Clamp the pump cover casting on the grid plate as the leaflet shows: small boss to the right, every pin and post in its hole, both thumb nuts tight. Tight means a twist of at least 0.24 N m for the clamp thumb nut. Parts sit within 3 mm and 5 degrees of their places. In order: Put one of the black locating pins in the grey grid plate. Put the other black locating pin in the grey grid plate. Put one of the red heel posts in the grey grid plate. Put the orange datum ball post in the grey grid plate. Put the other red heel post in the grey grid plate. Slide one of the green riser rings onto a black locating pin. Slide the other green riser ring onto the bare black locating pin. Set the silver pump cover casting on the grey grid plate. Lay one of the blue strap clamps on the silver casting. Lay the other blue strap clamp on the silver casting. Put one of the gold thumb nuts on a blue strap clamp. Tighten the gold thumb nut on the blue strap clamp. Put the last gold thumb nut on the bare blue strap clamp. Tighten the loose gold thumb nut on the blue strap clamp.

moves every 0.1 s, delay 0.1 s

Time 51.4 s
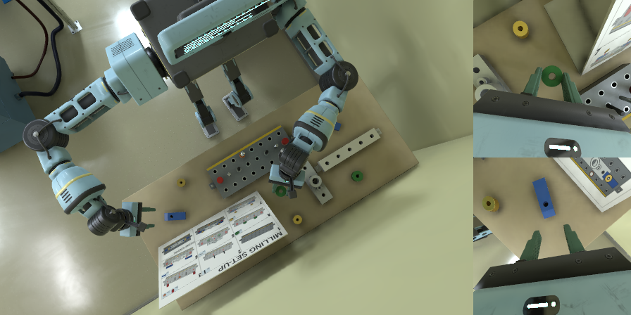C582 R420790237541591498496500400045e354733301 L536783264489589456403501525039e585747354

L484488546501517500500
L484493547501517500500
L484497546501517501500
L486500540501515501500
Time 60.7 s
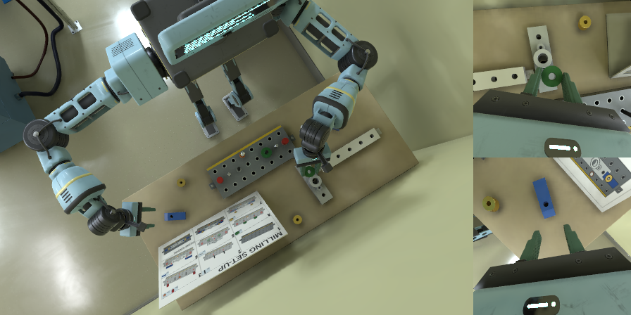C582 R420790237541591498496500400045e354733301 L554779277507588453401500485039e594747364

L445498503500511500500e483497480
L444498503500511501500
L444498503500511501500
L445500503500511500500
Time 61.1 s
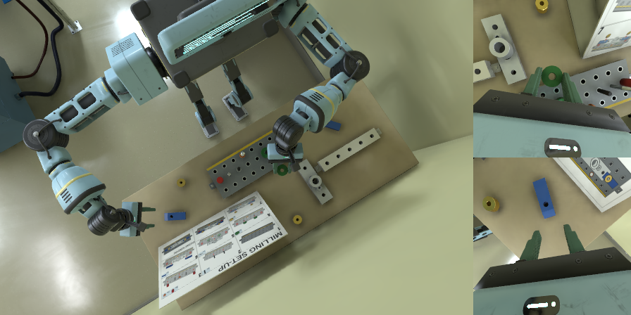C582 R420790237541591498496500400045e354733301 L530778279499588453400500502039e586746355

L444500503500511500500
L446500503500510500500
L454501503500509500500
L464502502500507500500
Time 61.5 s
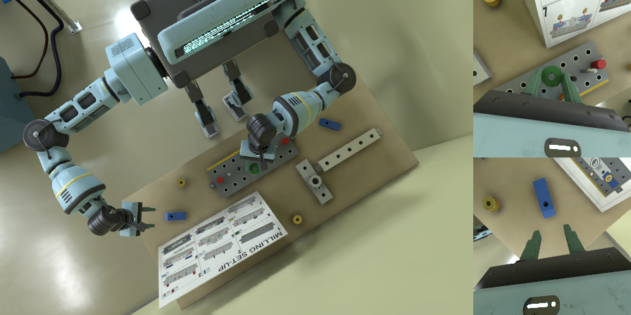C582 R420790237541591498496500400045e354733301 L507778280493588453401501517039e574746346

L477503501500504501500
L488502501500502501500
L496501501500501500500
hold
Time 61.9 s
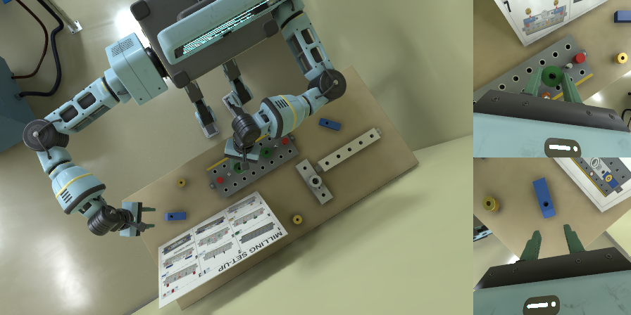C582 R420790237541591498496500400045e354733301 L500779280490588454402500521039e570747344

hold
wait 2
L500504500
L500508500
L500509500
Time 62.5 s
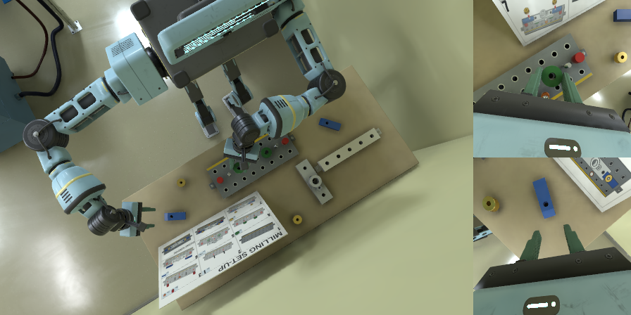C582 R420790237541591498496500400045e354733301 L500781280490588454402500521039e570748344

L500509500
L500513500
L500517500
L500518500
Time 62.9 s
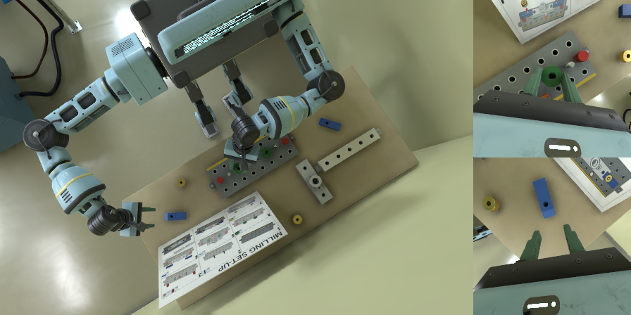C582 R420790237541591498496500400045e354733301 L500785280490588454402500521039e570751344

L500517500
L500512500
L500506500
L500502500
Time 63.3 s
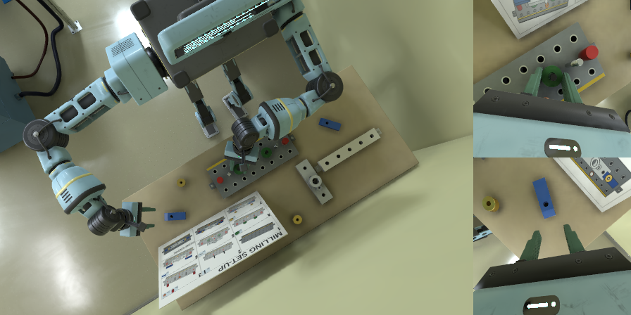C582 R420790237541591498496500400045e354733301 L500791280490588454402500521039e570754345

hold
hold
L500501500500500500512
hold
hold
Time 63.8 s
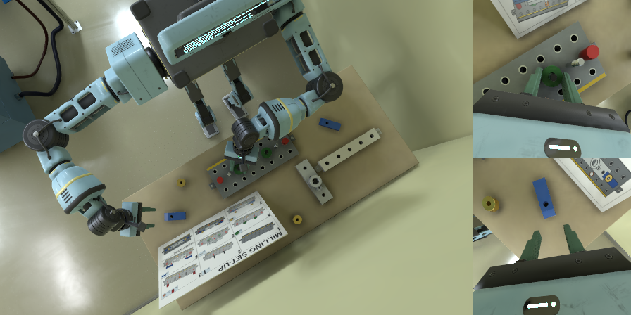C582 R420790237541591498496500400045e354733301 L500792280490588454402500521050e570754345

hold
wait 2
L500492500500500500511
L500483500
L500475500
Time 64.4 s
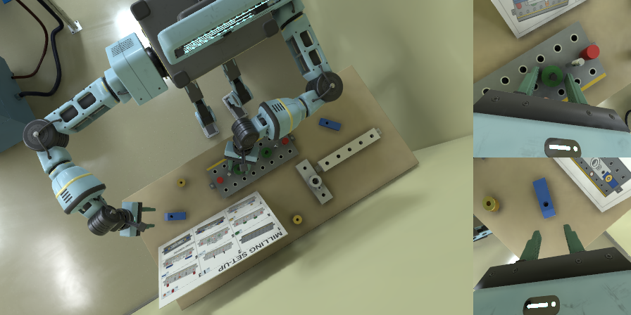C582 R420790237541591498496500400045e354733301 L500790280490588454402500521062e570752345

L503473501500499499500
L516479506500493500500
L532489512501486500500e520492510
L543495511501483500500
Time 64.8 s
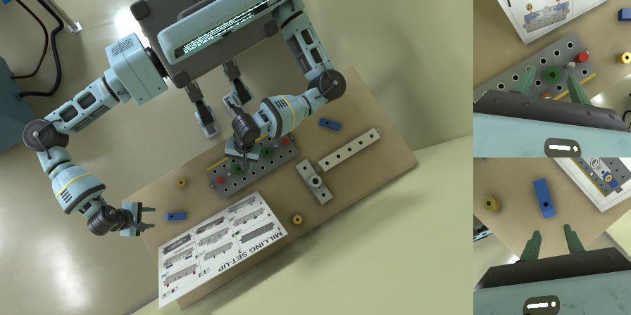C582 R420790237541591498496500400045e354733301 L505780282494588453401500514062e575747346

L545497508501482500500
L546499503500482500500
L548500499500483500500
L551501495501483500500
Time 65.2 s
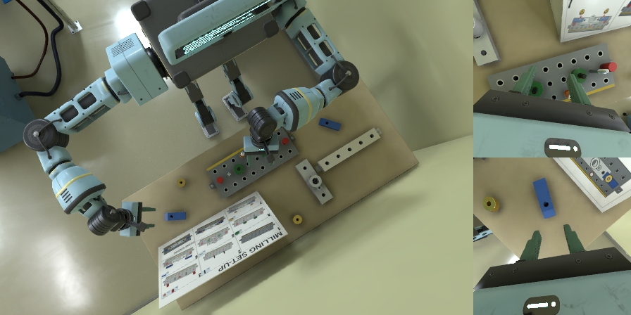C582 R420790237541591498496500400045e354733301 L527779285507588454401500484062e584747354

L552501492501483500500
L551502489501484500500
L550503486500485500500
L549505484500486500500
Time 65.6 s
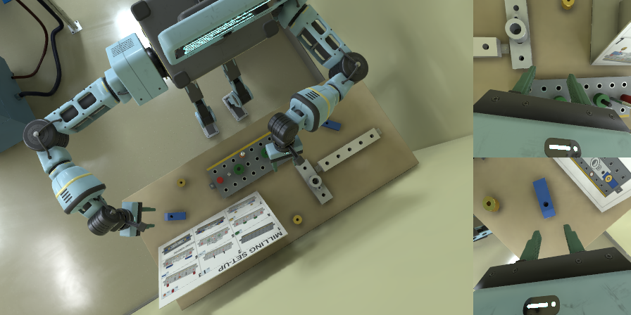C582 R420790237541591498496500400045e354733301 L547779281517589458407500463062e590747359

L547506483500487500500
L540506484500489500500
L530506487500492500500
L518505492500495500500
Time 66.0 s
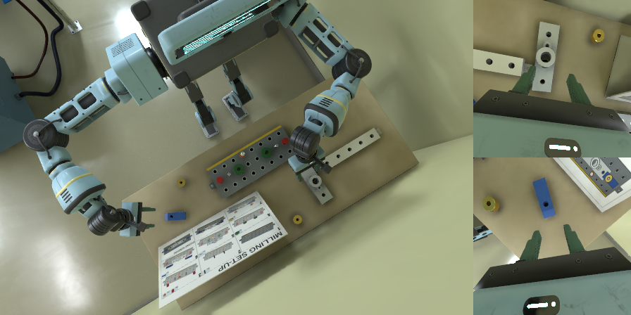C582 R420790237541591498496500400045e354733301 L566782274523589462415500447062e591747360

L509504496
L504502498500499499500
hold
hold
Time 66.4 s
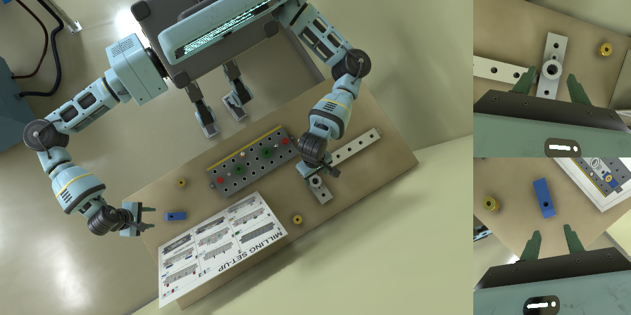C582 R420790237541591498496500400045e354733301 L570783273525589463417500444062e591747360

hold
hold
L500507498
L501515495
L502519494
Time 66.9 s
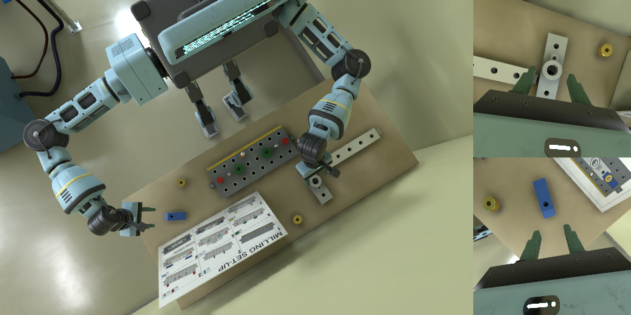C582 R420790237541591498496500400045e354733301 L570785272525589463417500444062e591749360

L503518495
L502514497
L501508498
L501503499
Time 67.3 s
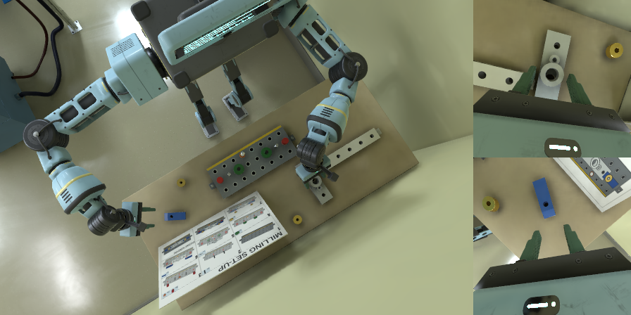C582 R420790237541591498496500400045e354733301 L571792270525589463417500444062e590751360

hold
hold
L500500500500500500460
L500500500500500500460
L500500500500500500460
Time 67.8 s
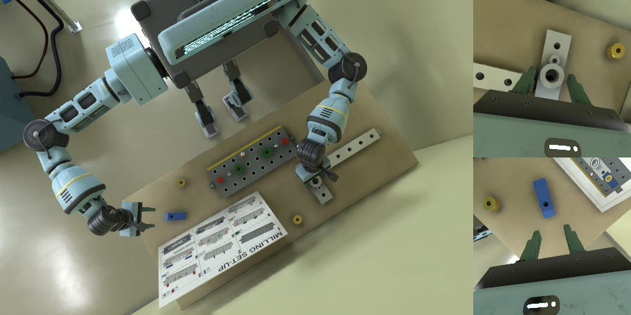C582 R420790237541591498496500400045e354733301 L571793270525589463417500444055e590751360

L500500500500500500460
L500500500500500500490
L500500500500500500490
L500500500500500500490
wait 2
L500492500
L499483500500501500500
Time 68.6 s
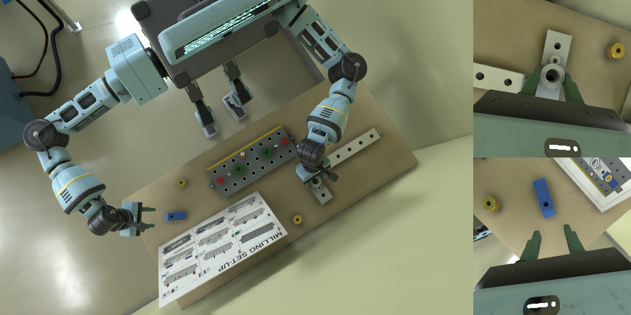C582 R420790237541591498496500400045e354733301 L571793270525589463417500444043e590751360

L494472501499505500500
L487468504499510500500e505482501
L482470505500514500500
L479475506500517500500
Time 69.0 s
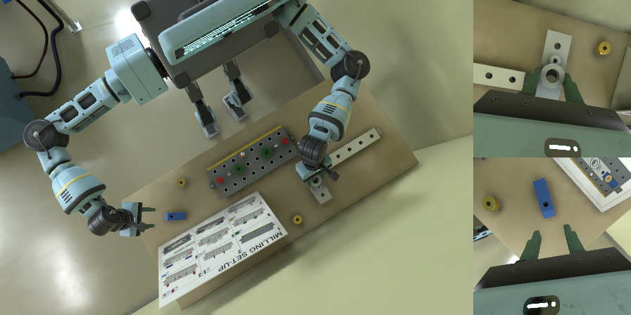C582 R420790237541591498496500400045e354733301 L566780271520589459410500456043e591745360

L477482506500518500500
L477484506500518500500
L477487507500518500500
L477488507499518500500
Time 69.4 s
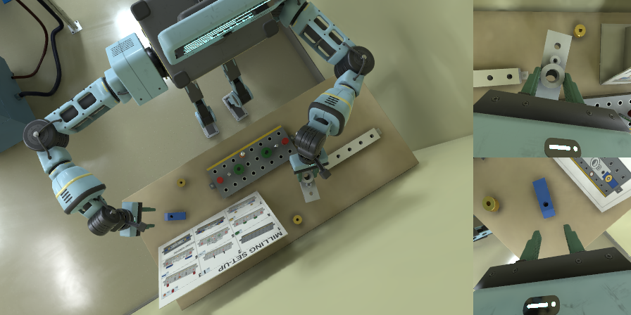C582 R420790237541591498496500400045e354733301 L556773274508589456402500482043e592742361

L477489507499518500500
L477490507500518500500
L477491507500518500500
L477492507500518500500
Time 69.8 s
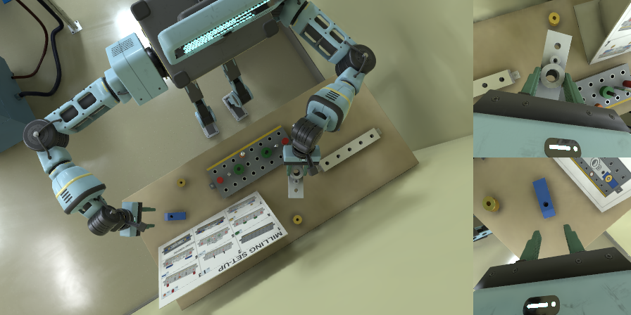C582 R420790237541591498496500400045e354733301 L547770276497589455400500506043e593742361

L477493508500518500500
L477493508500518500500
L477494508500517500500
L477495508500518500500
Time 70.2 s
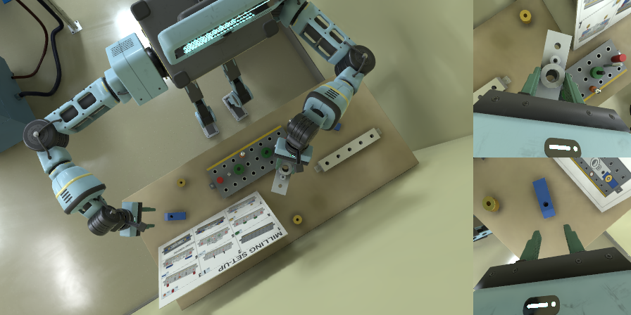C582 R420790237541591498496500400045e354733301 L536767280484589458406500535043e592741360

L477496508500518500500
L477496508500518500500
L478497509500518500500
L478499509500518500500
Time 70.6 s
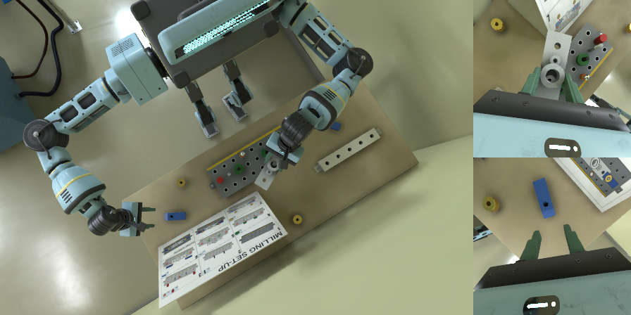C582 R420790237541591498496500400045e354733301 L526766283473589464420500560043e590742357

L478501509500518500500
L478502508500517500500
L480505508500516501500
L482508507500514501500
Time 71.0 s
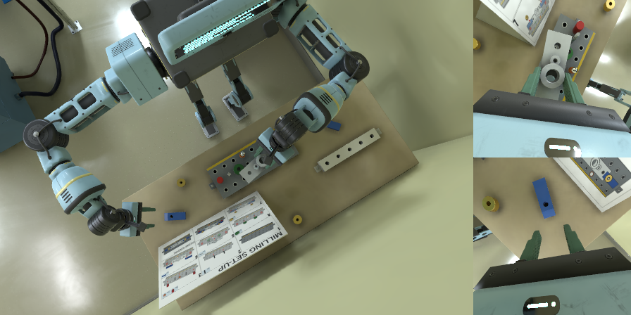C582 R420790237541591498496500400045e354733301 L517767287465589472438500578043e587743355

L487511506500511500500
L491513504499507500500
L496511502
L499508501500501500500
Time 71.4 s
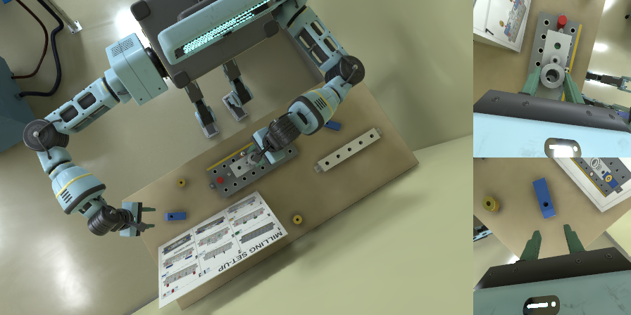C582 R420790237541591498496500400045e354733301 L512773289461589476447500585043e585747354

L501504500
L500502500
L500500500
hold
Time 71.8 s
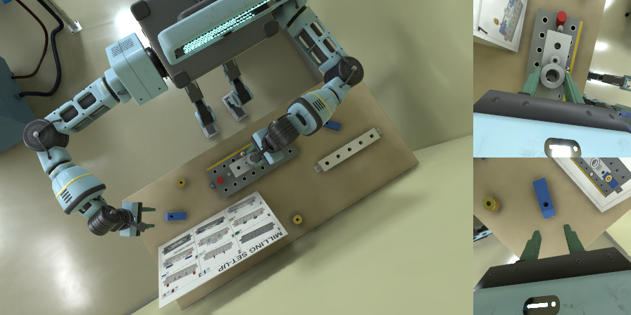C582 R420790237541591498496500400045e354733301 L512775289462589476448500585043e585748354

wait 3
L500502501
L501506501
L501508500
L500508500
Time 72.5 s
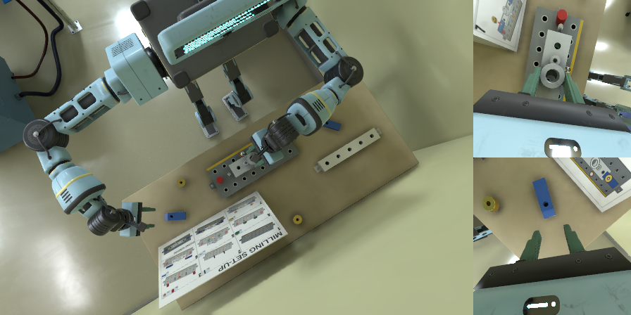C582 R420790237541591498496500400045e354733301 L513777289462589476448500585043e585749355

L500512500
L500514500
L500510500
L500505501
